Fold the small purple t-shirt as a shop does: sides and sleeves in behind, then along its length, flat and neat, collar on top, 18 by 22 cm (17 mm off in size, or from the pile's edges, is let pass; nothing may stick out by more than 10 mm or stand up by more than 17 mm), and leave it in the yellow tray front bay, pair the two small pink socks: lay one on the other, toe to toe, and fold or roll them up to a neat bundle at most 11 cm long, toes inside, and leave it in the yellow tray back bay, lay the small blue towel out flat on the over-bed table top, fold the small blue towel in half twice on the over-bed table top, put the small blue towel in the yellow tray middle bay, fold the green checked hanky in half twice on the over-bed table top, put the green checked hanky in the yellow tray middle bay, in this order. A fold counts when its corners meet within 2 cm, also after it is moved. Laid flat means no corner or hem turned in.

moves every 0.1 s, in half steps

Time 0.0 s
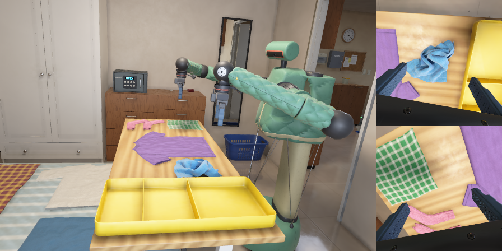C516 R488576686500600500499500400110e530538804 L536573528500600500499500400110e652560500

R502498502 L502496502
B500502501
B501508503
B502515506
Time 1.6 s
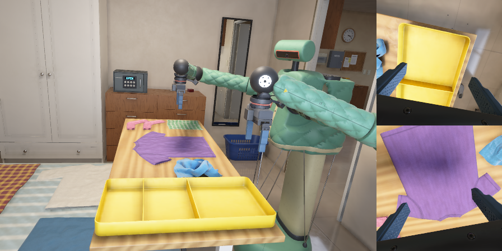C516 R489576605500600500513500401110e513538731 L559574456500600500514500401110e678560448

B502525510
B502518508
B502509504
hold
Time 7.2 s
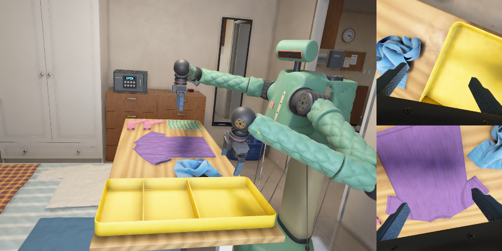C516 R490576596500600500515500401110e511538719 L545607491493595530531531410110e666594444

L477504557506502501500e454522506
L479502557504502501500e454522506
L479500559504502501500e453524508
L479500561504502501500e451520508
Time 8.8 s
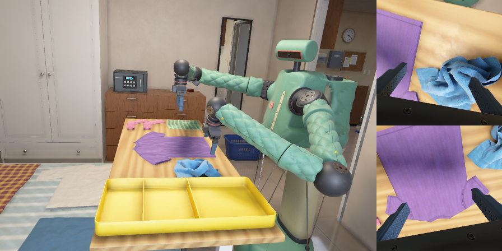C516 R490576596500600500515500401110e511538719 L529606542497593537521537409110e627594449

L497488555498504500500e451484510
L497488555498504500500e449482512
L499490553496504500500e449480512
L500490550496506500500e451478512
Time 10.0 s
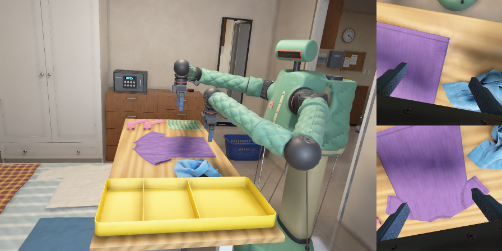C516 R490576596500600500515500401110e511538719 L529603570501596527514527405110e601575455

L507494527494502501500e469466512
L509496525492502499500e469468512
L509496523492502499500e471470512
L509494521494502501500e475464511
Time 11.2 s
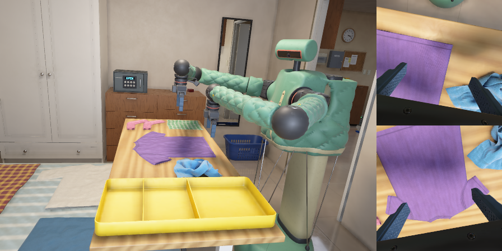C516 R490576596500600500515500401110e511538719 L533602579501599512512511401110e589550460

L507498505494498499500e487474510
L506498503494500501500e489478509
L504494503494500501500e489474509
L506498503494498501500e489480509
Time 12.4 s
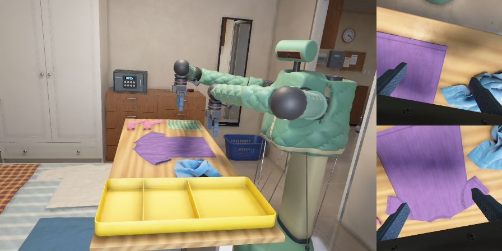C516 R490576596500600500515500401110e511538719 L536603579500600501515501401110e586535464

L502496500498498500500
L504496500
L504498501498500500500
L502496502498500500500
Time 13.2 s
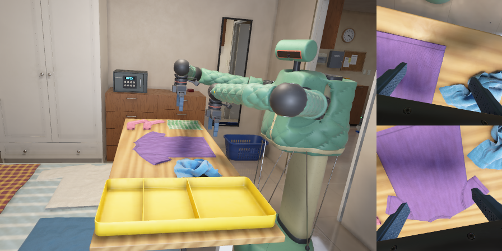C516 R490576596500600500515500401110e511538719 L536603579500600500515500401110e586532464

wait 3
L502496504
L504496503
L504496503
L502496504
hold
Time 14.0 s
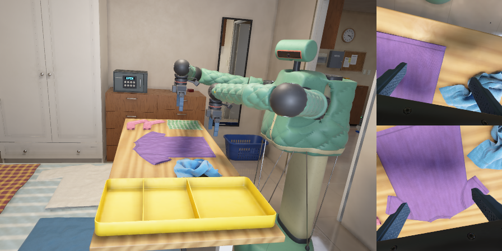C516 R490576596500600500515500401110e511538719 L536602579500600500515500401110e586532464

R502498502500500500460 L502496502500500500460
R500498498500500500460 L502498502500500500460
R497500490500500500460 L502502504500500500460
R491506477500500500460 L500508504
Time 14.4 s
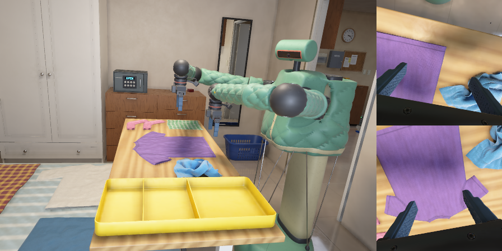C516 R489577594500600500515500401071e511538717 L536603579500600500515500401110e586533464

R483514464500500500460 L500514504
R475524447498500500466 L502522504
R467532432 L502528504500500500460
R465540426 L502532504500500500466
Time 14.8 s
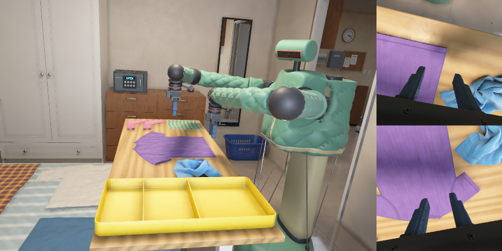C516 R482583580501600500515500401036e509541705 L536609579500600500516500401040e584535465

R467546428500500502500 L502532504
R467552432 L505532505
R468554436 L503532506e489514507
R470562439 L503532506e489516507
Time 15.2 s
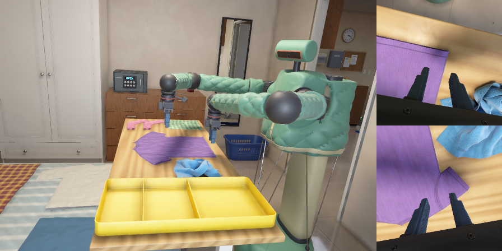C516 R475596565501600500515500401036e508547689 L536617580500600500515500401036e583539465

R471568445 L503530506
R474572451 L503532506
R474578455 L502532504
R477582461 L502532504
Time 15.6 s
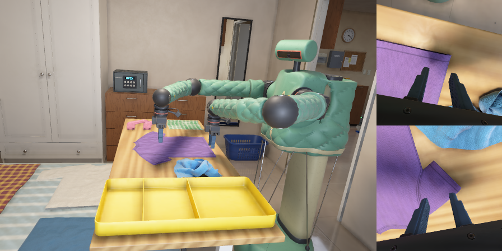C516 R468612554500600500515500401036e509555675 L537624580501600500516500401036e581543466

R482586468 L502532504
R485580478 L503530506
R490564487 L503522506
R495546493 L500516504
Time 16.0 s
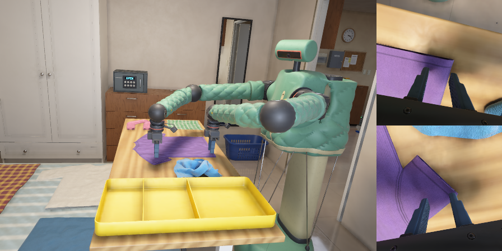C516 R465629549500600500515500401036e511564668 L537631581500600500515500401036e580547467

R498526496 L500508504
R500512500
L502498502
R502498504
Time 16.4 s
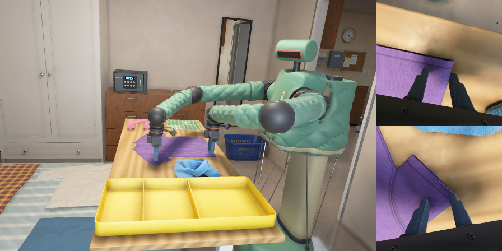C516 R465632548500600500515500401036e511566666 L537632581500600500516500401036e580547467

hold
hold
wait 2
R502492504
hold
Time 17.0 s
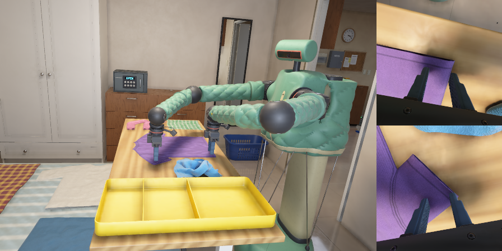C516 R465632549500600500515500401036e511566667 L537632581500600500516500401036e580547467

hold
hold
R500508496 L504508503e496504502
R499518492500498500500 L504516503
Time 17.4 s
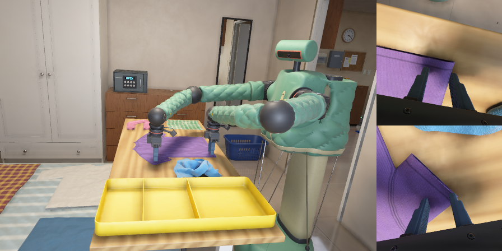C516 R465633548500600500515500401036e511566666 L537633581500600500515500401036e579547467

R499520494 L504518501
R500516500 L502516502
R500512502 L502512502
R500508502498500500500 L502508504
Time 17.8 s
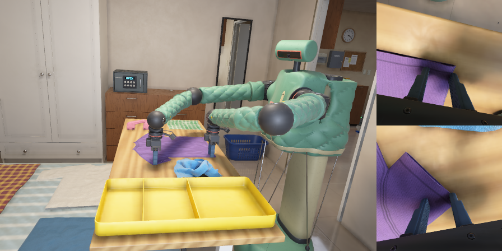C516 R464636547500600500516500401036e512568665 L537637581500600500516500401036e579549467

R502508502 L502506502
R500510502
L500508502
hold
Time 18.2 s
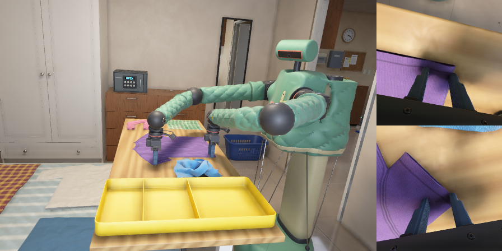C516 R464636547500600500516500401036e512569664 L537637581500600501516501401036e579550467

L502508502498500500500
hold
hold
R502506502500500500497 L502504502498500498497
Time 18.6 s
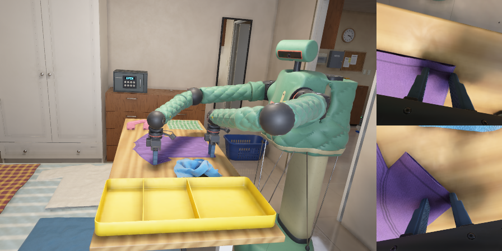C516 R464636547500600500516500401036e512569664 L537637581500600501516501401036e579550467

R502502502 L500502502
R501502506500500500497 L500502504
R501502510 L501502508498500500497
R501502510500500502497 L501502510
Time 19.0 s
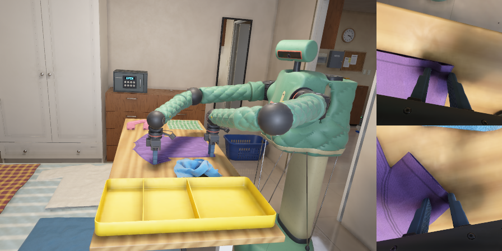C516 R464636548500600500516500401028e512569665 L537637582500600500516500401030e578550468

R501502512 L501502510500500500497
R501502512500500500497 L501502510
R500502512 L501502508498500500497
R500502512500500500497 L501502508
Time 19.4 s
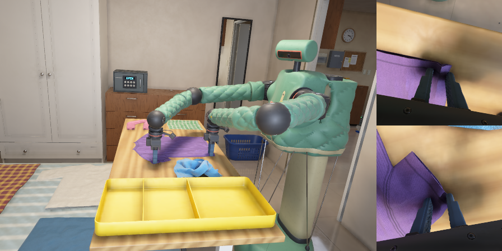C516 R464636549500600500516500401023e511568667 L537637583500600500516500401023e577550469

R501502510 L501502508500500500497
R501502508500500500497 L501502508
L502502504500500500497
R502502504500500500497
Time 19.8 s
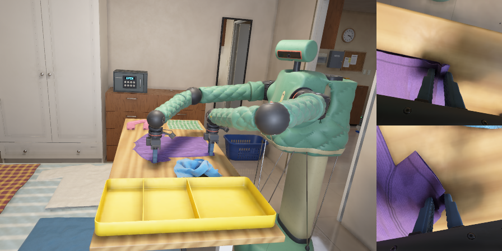C516 R464636550500600500516500401017e511568668 L537637584500600501516501401017e576550469

L502502502498500500497
R502502502500500500497
L502502502498500500497
R502502502500500500497
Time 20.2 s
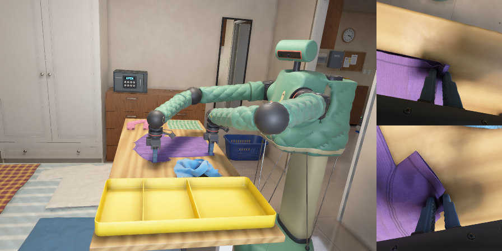C516 R464636550500600500516500401012e511568668 L537637584500600500516500401012e576550470

L502502500500500500497
R502502502500500500497
L502502500500500500497
R502502502500500500497 L502502502
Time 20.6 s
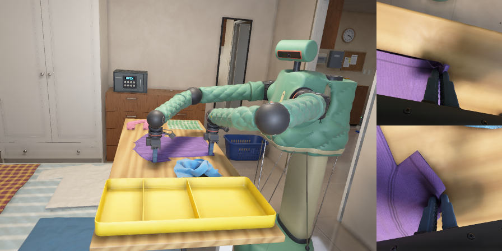C516 R464636550500600500516500401005e511568668 L537637584500600501516501401005e576550469

L502502502498500500497
hold
hold
hold
R502494502500500500504 L502498502
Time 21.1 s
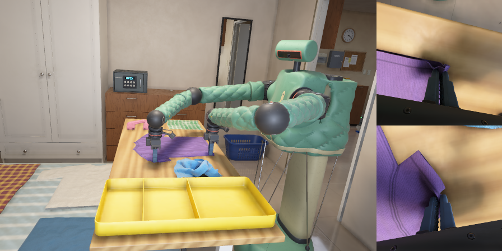C516 R464636550500600500516500401005e511568668 L537637584500600500516500401004e576550469

R502484504 L502494502500500500504
R503474506 L502490502
R503464508 L502486504
R501454512 L503484506
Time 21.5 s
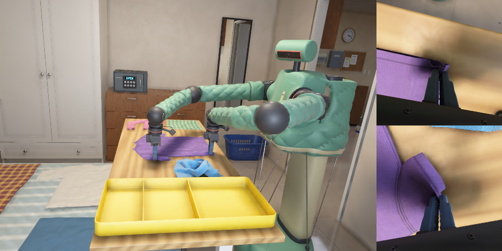C516 R464631551500600500516500401005e511566669 L537635584500600500516500401004e576549469

R500450518 L501482508e496490502
R497448527 L501482508
R496450533 L501482510498500498500
R497452537496500500500 L500482512496500499500
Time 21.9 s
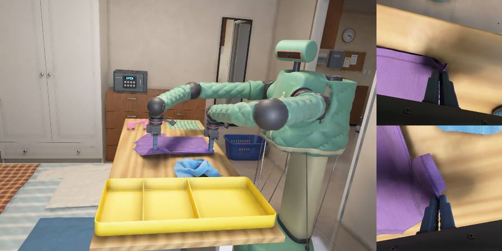C516 R463620557500600499516499401005e510561674 L536631586500600499516499401004e575546470

R495458543492500499500 L500484514492500499500
R494464549486500498500 L500486514486500498500
R493466553483500496500 L500486516482500498500
R493472557481500496500 L498488518479500497500
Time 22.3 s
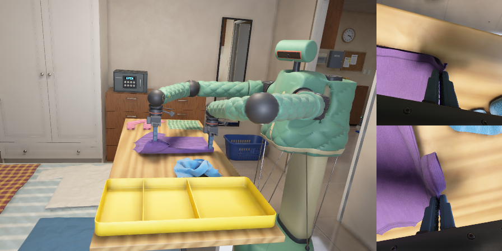C516 R461613567502599489516489402005e508560689 L536629589502599489516489402004e568543477

R493476557477500497500 L500490518477500497500
R493482557477500495500 L500492516477500497500
R493486555477500495500 L500494516477500497500
R494494551479500497500 L500496514479500497500
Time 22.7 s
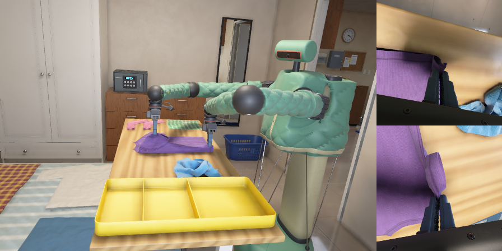C516 R459610579505596472515472405005e509564707 L535628592504596472515472405004e559539488

R496496545482500498500 L500496514481500496500
R498498534486500498500 L499496510486500498500
R499500526488500498500 L501498508488500500500e476494533
R500498514 Le485494524
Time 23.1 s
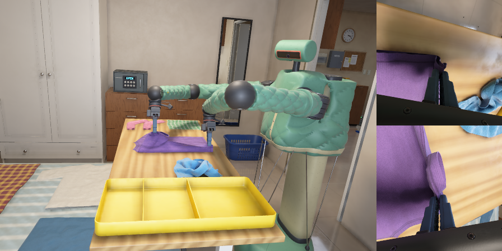C516 R458610586506592462515462409005e511569719 L535628594506593463515462409004e552536497

hold
hold
hold
hold
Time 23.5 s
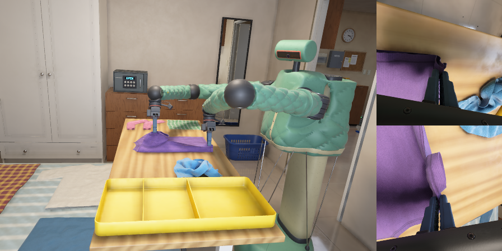C516 R458610586506592462515462409005e511570720 L535628594506593463515462409004e552535498

hold
R502498500
L502498500
hold
R502498500
L502498502
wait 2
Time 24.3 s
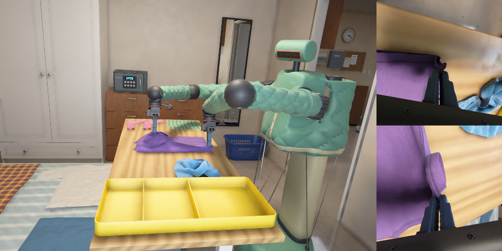C516 R458611586506592462515462409005e511570720 L535628594506593463515462409004e552535498

hold
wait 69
R501498510496500499500 L502498504496500499500
R499500522490500499500 L501498506490500497500
R497506537484500498500 L500500512484500498500
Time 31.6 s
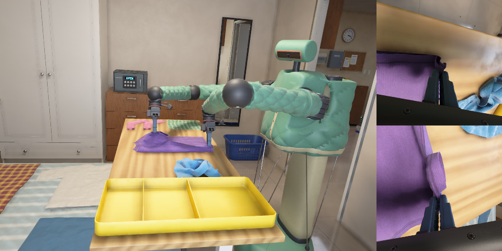C516 R458611589507591458515458411005e512571723 L535628594507591458514458410004e550535500

R494512547479500497500 L500500514479500497500
R492518551477500497500 L500502516477502497500
R496520549477500497500 L500502516477500497500e465478571
R495524543477500497500 L501504512477500497500e466462583
